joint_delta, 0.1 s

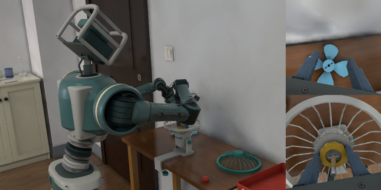R joints 75 0 -72 66 -112 100 59, 507 44 141, 0 0 -100, 5 -100 0, 49. L joints 54 35 -41 79 -129 69 6, 658 237 150, 58 -21 -79, -34 -94 0, 56. Torso joints 368. Base. Camera -433 -1238 717, 48 84 -25, 86 -51 -7

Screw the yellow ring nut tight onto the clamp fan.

R486496522504477514787496 L500500500501500500500500 B500500500
